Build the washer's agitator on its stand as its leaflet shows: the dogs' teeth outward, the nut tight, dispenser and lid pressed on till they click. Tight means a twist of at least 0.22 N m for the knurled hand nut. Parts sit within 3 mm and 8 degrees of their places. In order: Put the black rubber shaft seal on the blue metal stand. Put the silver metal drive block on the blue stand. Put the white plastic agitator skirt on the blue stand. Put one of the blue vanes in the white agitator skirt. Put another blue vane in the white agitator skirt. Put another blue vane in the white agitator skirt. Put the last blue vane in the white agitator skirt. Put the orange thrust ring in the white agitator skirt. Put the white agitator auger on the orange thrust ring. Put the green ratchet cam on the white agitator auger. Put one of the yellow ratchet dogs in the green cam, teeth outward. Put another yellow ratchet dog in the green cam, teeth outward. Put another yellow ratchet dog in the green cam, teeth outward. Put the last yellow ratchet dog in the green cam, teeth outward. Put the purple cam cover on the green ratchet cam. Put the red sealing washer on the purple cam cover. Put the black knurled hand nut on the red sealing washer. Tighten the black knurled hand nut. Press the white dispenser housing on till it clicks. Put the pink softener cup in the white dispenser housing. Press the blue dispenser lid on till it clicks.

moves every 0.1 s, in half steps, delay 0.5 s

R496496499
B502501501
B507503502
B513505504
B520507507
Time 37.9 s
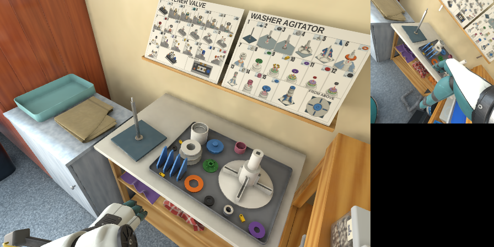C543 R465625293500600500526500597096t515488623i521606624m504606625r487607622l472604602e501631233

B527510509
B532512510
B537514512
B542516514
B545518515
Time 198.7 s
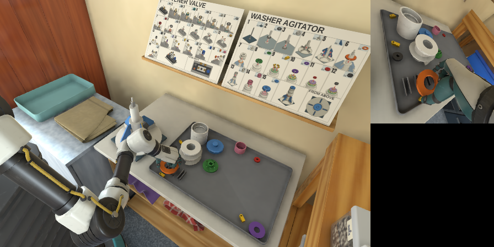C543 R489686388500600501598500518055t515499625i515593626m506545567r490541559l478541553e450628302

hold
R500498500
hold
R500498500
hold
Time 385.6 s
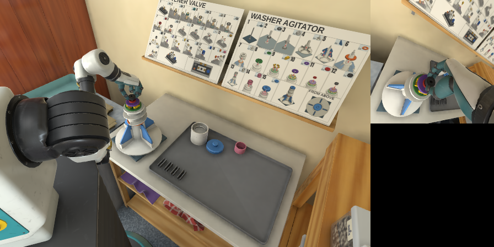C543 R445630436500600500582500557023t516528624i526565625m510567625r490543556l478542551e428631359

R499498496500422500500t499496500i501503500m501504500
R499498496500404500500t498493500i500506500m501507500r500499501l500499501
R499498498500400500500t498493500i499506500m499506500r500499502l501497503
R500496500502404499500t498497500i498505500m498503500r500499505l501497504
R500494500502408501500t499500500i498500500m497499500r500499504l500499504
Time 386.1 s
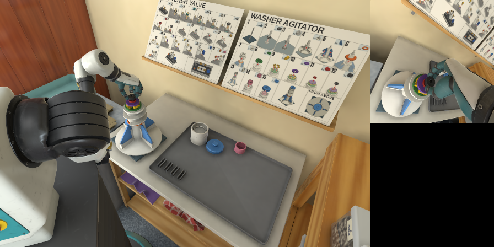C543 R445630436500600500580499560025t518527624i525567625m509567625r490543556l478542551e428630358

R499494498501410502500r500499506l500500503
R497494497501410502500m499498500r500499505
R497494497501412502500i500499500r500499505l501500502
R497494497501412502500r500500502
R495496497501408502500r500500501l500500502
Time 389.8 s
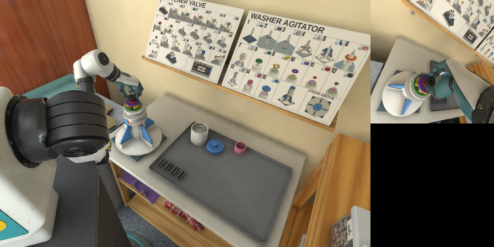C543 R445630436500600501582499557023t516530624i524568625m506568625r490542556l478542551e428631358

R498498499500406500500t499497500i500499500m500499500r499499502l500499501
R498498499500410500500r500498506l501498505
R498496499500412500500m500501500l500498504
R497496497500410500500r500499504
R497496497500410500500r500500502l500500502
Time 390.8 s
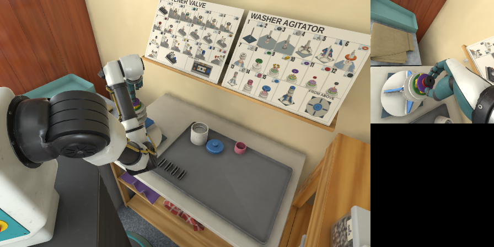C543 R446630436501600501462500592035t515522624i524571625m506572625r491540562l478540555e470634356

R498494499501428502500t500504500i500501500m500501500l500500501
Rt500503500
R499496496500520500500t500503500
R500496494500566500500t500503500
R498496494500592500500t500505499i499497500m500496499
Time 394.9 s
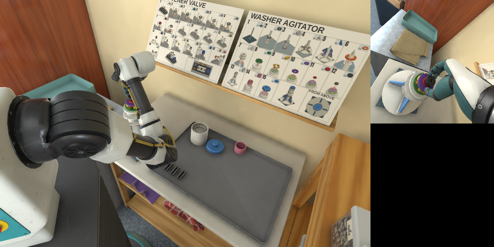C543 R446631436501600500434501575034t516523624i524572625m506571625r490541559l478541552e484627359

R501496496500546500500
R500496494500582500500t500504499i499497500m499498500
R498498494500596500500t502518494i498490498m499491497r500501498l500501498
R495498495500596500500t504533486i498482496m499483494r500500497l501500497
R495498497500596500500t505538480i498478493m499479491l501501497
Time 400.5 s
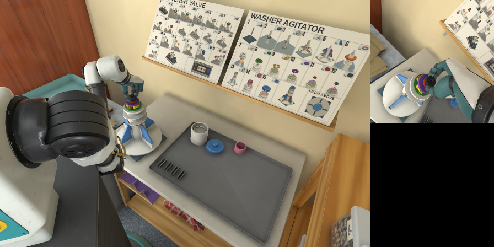C543 R445631436499600500542500591023t516529624i524567625m506567625r490542557l478541551e440636354

hold
Rt502519495i498491498m499491497
R499496496500492500500t501506498i499497499m500497499
R501496496500458500500t500499500i500501500m500501500
R501496496500424500500t500497500i500503500m500503500
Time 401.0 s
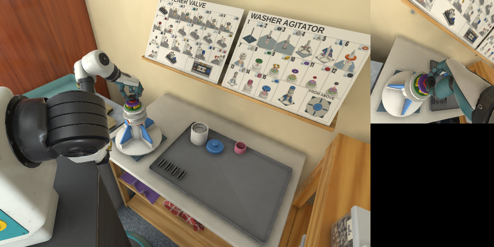C543 R445631436500600500583500556023t515528624i525567625m507567625r490543556l478541551e428631358

R501496496500406500500t499496500i500505500m500505500
R501496496500402500500t499494500i500505500m500506500r500500503l500500503
R499496498502406499500t499496500i499503500m500503500r500499504l500499503
R498496499502412499500i499500500r500498507l501498506
R498498499501412502500m500499500r500499504l500499504
R499498496499412502500r500500504l500500503
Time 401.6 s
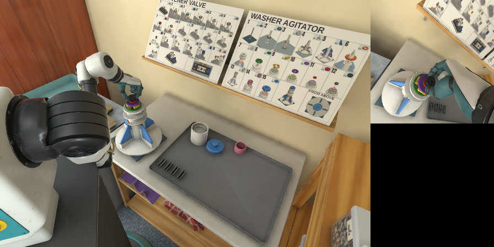C543 R445631436500600500563500577028t516526624i525569625m506568625r490543556l478541551e432633356

R499496496499412502500r500500502l500500502
R497496497501410502500r500500502
R498496499501406502500r500500502
R498496499499404502500r500500502l500500501
R498496501498402501500t500508500m500495500r500499502l501499501
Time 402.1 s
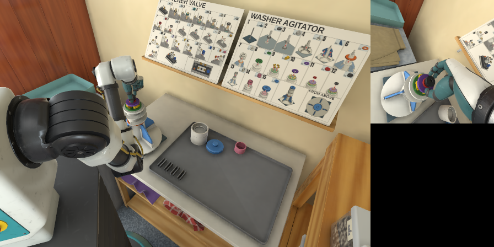C543 R446631436501600501484500599037t515521624i524572625m506573625r490541562l479540556e459636355

R498496501499402502500t500502500i500499500m500499500r500499501
R498496501499416502500t501514498i499492499m500493498r500500499l501500499
R498496499501454502500t503526491i498485496m500487495r500500497l500500497
R499496496500500500500t505539482i498479493m499480491l500500497
R500496494500550500500t503532486i498483495m499485494r500500497l501500497
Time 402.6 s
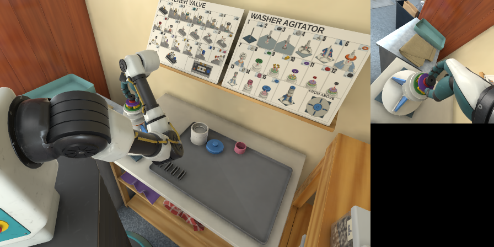C543 R446631436501600500415501553036t515521624i524572625m506572625r490541565l478540558e488624361

R498496494500584500500t504535484i498480493m499481492r500500497
R498496494500598500500t505536483i497478493m500480492l501501498
R497496497502598499500t506537481m500479491r500500497l500500498
R497496497502598499500t506535483l500500498
R498496499500596500500t506533484i497480493m500481492r499500497l500500498
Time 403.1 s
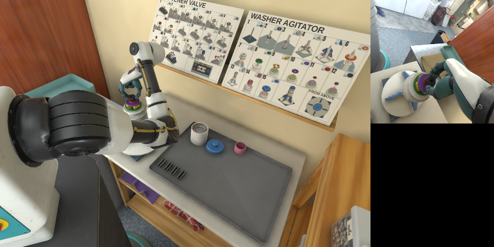C543 R446631436500600500400500503024t516530623i523568625m506568624r490540564l479539557e484619370

R498496499500590500500t505531486i497481494m501483493r499501497l500501498
R498496499499588498500t504530487i497482494m501484494
R498496499499586498500t504529488m501485495l500501499
R498496499499586498500t503528488i497483494r500501499l500501499
R498496499499588498500t503528489i497483495m500486494
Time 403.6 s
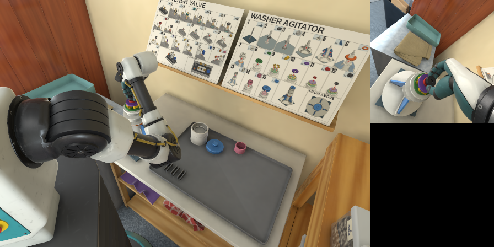C543 R446631436500600500429500570022t514530623i524568625m505567624r491540560l479540554e483629357

R498498499499594496500t503527489i497484495r500501499
R498496499499598496500t503526490m500487495r500501499l500501500
R498496499499596498500i498485496
R499496498499570498500r500501499
R499496498499534498500i498486496
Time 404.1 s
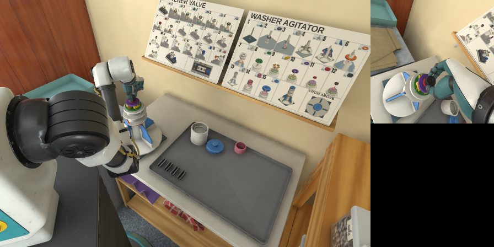C543 R445631436499600500511500599023t515530623i524568625m506567625r490541557l479541551e449637354

hold
Rt504525491m499488495
Rt504523492i498488496m499489496
R499496498500500500500t502511497i499494498m500495498
Rt499500500i500501500m501500500
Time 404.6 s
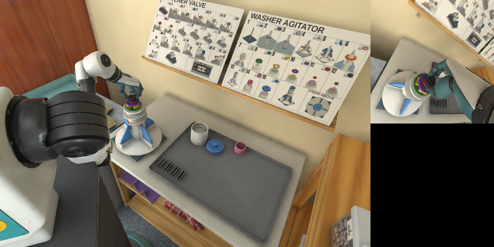C543 R445631436500600500577500563023t515529623i524567625m506567625r490542556l478542551e429631358

R499496498500474500500t500498500i500502500m501503500
R501498496500436500500t500496500i500504500m500504500
R501498496500410500500t500494500i500505500m500506500r500499502l500499502
R501496496502400499500m500504500r500499504l500499503
R499494498502404501500t500497500i499501500m500501500r500497505l501498506
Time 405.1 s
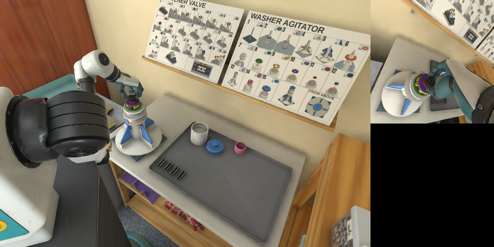C543 R445631436500600500583500556024t515528624i524567625m506567625r490543556l478542551e428631358

R499496498500408500500r500499506l500499503
R499496498500410500500l501498503
R499496498501410502500r500500504l501499503
R499496496501412502500l501499503
R497498497498412501500r500500502
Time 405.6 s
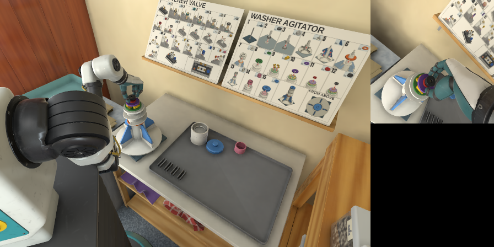C543 R446631436501600500538500592036t515522624i524573625m506573625r490542558l478541552e438636354

R497498497498408501500l500500501
R498496499499404502500r500500501l500500501
R498496501499404502500t500505500i500495500m500496500
R499496502499404502500t500509500i500501500
R498496501499410502500t500503500i500499500m500499500
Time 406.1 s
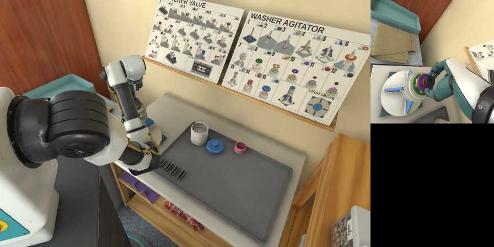C543 R446631436501600501457500590037t515521624i523572625m506572625r490540565l479539558e473633356

R498494499501440502500t502513497i499493499m500494498r500500498l500500498
R499494496501484502500t503527490i498484496m499486495r500500497l501500497
R501496496500538500500t504535485i498480494m499481493
R501496496500578500500t503527490i499485496m499486495r500500497l501501497
R498496494500594500500t503527489i498483495m500485494r500500497
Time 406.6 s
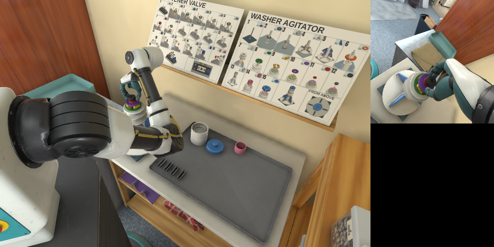C543 R446631436501600500406501534033t515523624i524571625m506571625r490540566l479539560e486621366

R497496497500598500500t504531486i498481494m500482493l500500498
R497496497502596499500t505534484i497479493m500480492r500500497l500500498
R497496497502596499500t505536483i497479493l500500498
R497496497500590500500t505534484i496480493r500501497l500501498
R498496499499588498500t504532486i497481494m499482493l500501498
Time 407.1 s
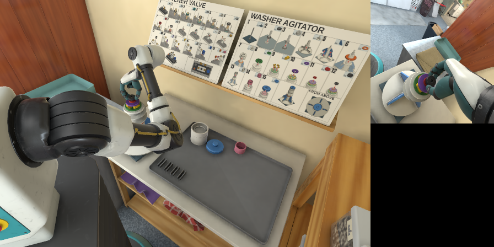C543 R446631436500600500402500519023t515530623i524568625m506568624r490540563l479539557e488621365

R498496499499588498500t504530487i497482494m500483493r500501498
R498496499499588498500i498483495m500485494l500501499
R498498499499588498500t502528488i498484495m500486494r499501499l500501499
R498498499499592498500t502527489r499501499
R498498499499596498500i497485496m500487495
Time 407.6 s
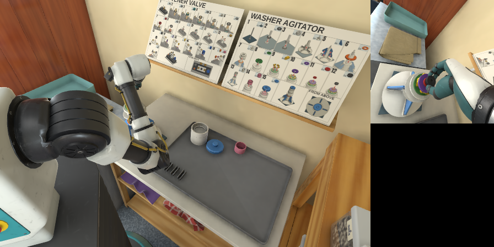C543 R446631436499600500452499588023t515530623i524568625m506567625r490540559l479540553e473634355

R498498499499598498500t502526490i497486496r500501499
R498496499499582498500m500488495
R499496498499546498500
Rt502525491i498487496
Rt502525491m499489496
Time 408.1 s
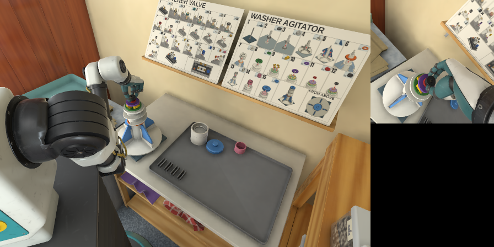C543 R445631436499600501539500592023t516529624i525567625m506567625r490542557l478541551e439636354

hold
Rt501516496i499492498m500493498
Rt500503500i500499500m501499500
R499496496500486500500t500498500i500502500m501502500
R499498496500448500500t500497500i500504500m500504500
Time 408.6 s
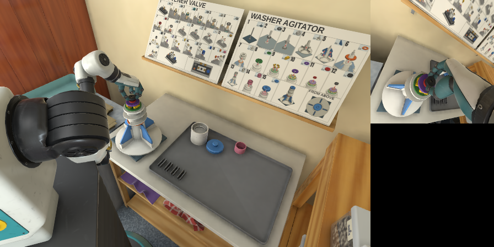C543 R445631436500600501583500556023t515529624i524567625m506567625r490542556l478542551e428631358

R501498496500416500500t500496500i500505500m500505500
R501496496500402500500t500497500
R499496498500402500500t500496500i499500500m500501500r500500501l500500501
R499496498502406499500r500500503l500500503
R499496498502410499500i500499500r500499503l500499503
R498496499500412500500r500498507l501498506
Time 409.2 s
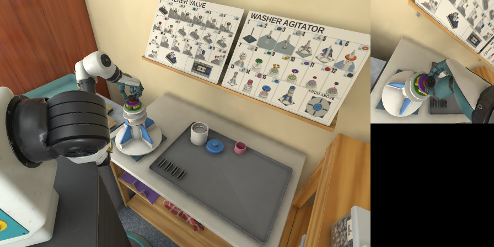C543 R445631436500600500572500569028t516526624i524570625m507569625r490542556l478542551e430632356

R498496499499412502500l500499503
R499496498499412502500l500500503
R499496498499410502500r500500502l500500502
R498496499499406502500r500500502
R498496499499404502500t500502500i500497500m500498500r500500502l501499502
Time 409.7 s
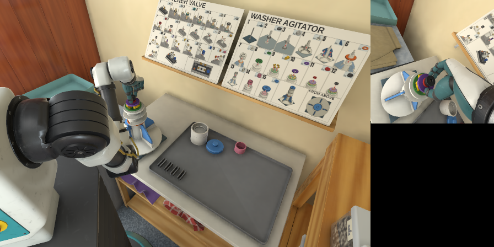C543 R446631436501600501494500600035t516521624i523571625m507572625r490542559l478541553e455637354

R498496501501402502500t500504500i500495500m500500501
R498496501501404502500i499500500m499500500
R498496501499430502500t499504500m500501500
R498496499499470502500t499503500
R499496496500522500500t500503500
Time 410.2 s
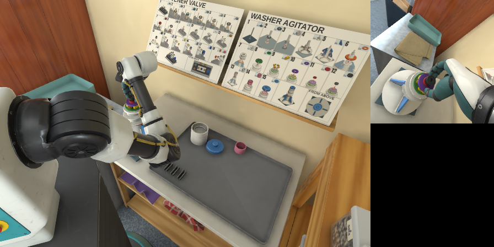C543 R446631436501600500422501562036t515521624i524572625m506572625r490540565l478540558e486626360

R501496496500568500500t500503500
R500496494500592500500t500504500
R496496495500596500500t501507498i500495499m500495498r500500499
R495498497502596499500t502522492i499486497m499487496r500500497l500500498
R496498499502594499500t505536483i498478494m499479492
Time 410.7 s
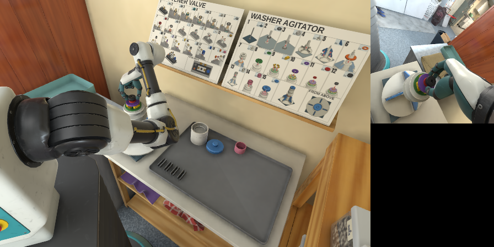C543 R446631436500600500400500499031t515526624i523572625m506572625r490540566l479539559e483619371

R496496499500592500500t506539480i497477493m499479492r500500497l501500497
R496496499500590500500t506540479i497477492r500500497
R498496501499588498500l501501498
R498496501499588498500t504538481i497479493r500500497l500500498
R496498501499588496500t503537482m500483493r500500497l500500498
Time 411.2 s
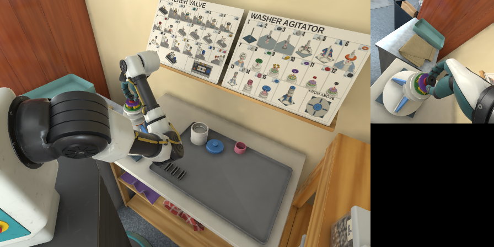C543 R446631436500600500427500569025t515530623i524571625m506571625r490540565l479539559e486627358

R498498501499592496500t502534484i497481494m500485494l500500498
R498498501499596498500t502532486i498483495m500486495r500501497l500501498
R498498501499598498500t501530487i498484495m500488495l500501498
R498496501499590498500t501529488m500488496l500501498
R500496500499554496500t501528489i497485496m500489496r499501499
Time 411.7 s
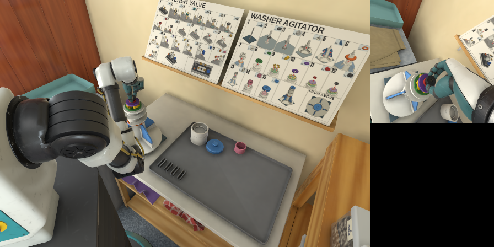C543 R446631435498600500503500600023t517531624i524569625m505568624r490540561l479540555e452637354

Rt501527489i497486496l500501499
Rr500501499
R501496498498500501500
Rt502529488r500502499
Rt502530487i498485495m500488495
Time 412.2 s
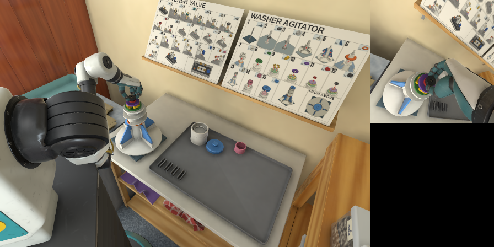C543 R445631436499600501577500563023t516531624i524569625m505568625r490541557l479541552e429632357

Rt501522492i499489497m500491497r500501500
Rt500507498i500497499m500497499r500499500
R501498498500492500500t500499500i500501500m500501500
R501498498500456500500t500497500i499504500m500504500r500499500
R501498498499420498500t499496500i499505500m500505500
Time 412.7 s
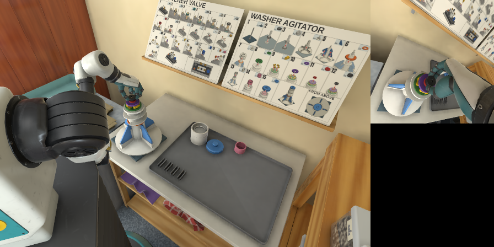C543 R445631436500600500582500557023t515530624i524569625m505568625r490543556l478542551e428631358

R501498498499404498500
R499496498499400498500i500499500m500499500
R499496498500402500500t500497500m500499500r500499502l500499502
R498496499500406500500t500497500r500499504l500499503
R497496497500408500500m501501500l501497504
R497498497500410500500r500499506l501499505
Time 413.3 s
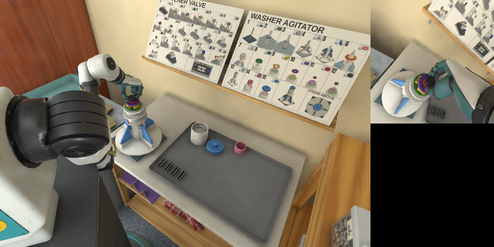C543 R445632436500600500556500583033t516525624i523573625m505572625r490542556l478542551e432634355

R497498497498410501500i500501500
R498496499498406501500r500500504
R498496499499402502500r500500502l500500502
R498496499499402502500
R498496501501402502500t500504500i500491500m500496500r500500502l500499502
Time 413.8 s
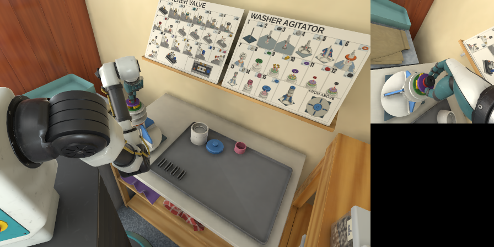C543 R446631436501600501474499597035t515522624i523571625m506572625r490541560l478539555e461636354

R498496501501400502500
R498494501501420502500t500504500i500496500m500496500
R499494498499458502500t500503500i500502499m500502500
R501496496498508501500t500503500
R503496495500558500500t500507499i499493499m500496499r500500499
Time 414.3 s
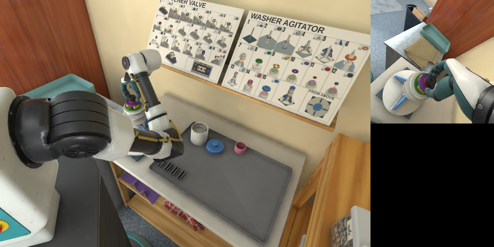C543 R446632436501600500410501543036t515522624i523572625m506572625r490540565l479539559e487624361

R500496494502588499500t502522493i498484497m499487496r500500497l501501498
R498496494502596499500t504534485i497477494m499480493
R497498497500596500500t506538481i497474491m499477491r500500497l501500497
R498498499500596500500m500479491r500500497l501500497
R498496499500594500500t505535483i496477492m500481492
